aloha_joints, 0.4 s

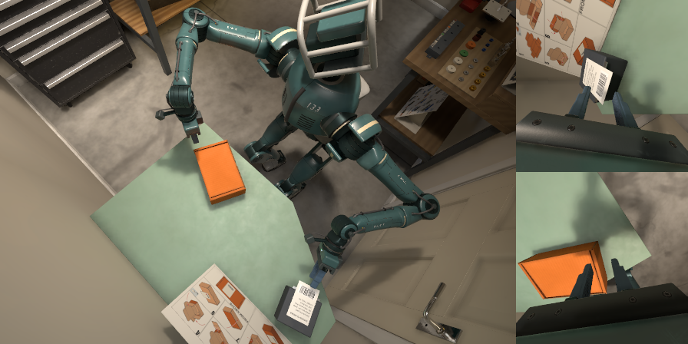R joints 107 37 -98 96 105 -85 70, 480 -138 137, 3 10 -99, -21 -97 -10, 34. L joints 122 113 -124 133 31 -65 -26, 394 515 104, 70 44 -56, -47 -30 -83, 41. Torso joints 287. Base. Camera 579 326 981, -25 -24 -94, -83 55 8
[2.129, 1.976, -2.156, 2.317, 0.534, -1.134, -0.455, 0.37, 1.865, 0.653, -1.710, 1.675, 1.839, -1.489, 1.223, 0.31, 0.287, 0.000, 0.000, 0.000]

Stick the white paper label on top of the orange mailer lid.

[2.065, 1.897, -2.183, 2.211, 0.491, -1.033, -0.379, 0.37, 1.866, 0.654, -1.709, 1.675, 1.840, -1.490, 1.223, 0.31, 0.286, 0.000, 0.000, 0.000]
